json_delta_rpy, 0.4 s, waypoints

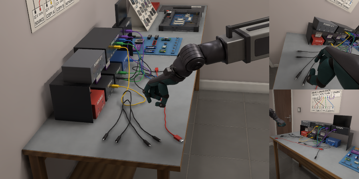R 591 339 144, 10 31 -95, 90 -43 -4, 9, tips 18 28 104, 18 68 105, 7 36 86, -9 31 78, -18 32 70. Base. Camera 180 1363 777, 38 -80 -46, -91 -41 -4

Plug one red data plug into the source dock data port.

{"arm": {"position": {"x": -16.5, "y": -9.6, "z": -25.0}, "rotation": {"roll": 0.8, "pitch": -0.7, "yaw": 26.8}, "grip": 0.10, "thumb": {"thumb_x": -0.1, "thumb_y": -0.4, "thumb_z": 0.0}, "index": {"index_x": 0.0, "index_y": -0.3, "index_z": -0.1}, "middle": {"middle_x": -0.2, "middle_y": -0.6, "middle_z": -0.1}, "ring": {"ring_x": -0.1, "ring_y": -0.1, "ring_z": -0.7}, "little": {"little_x": 0.2, "little_y": 0.2, "little_z": 0.8}}, "base": {"forward": 0.2, "left": 0.2, "turn_left": 0.0}}
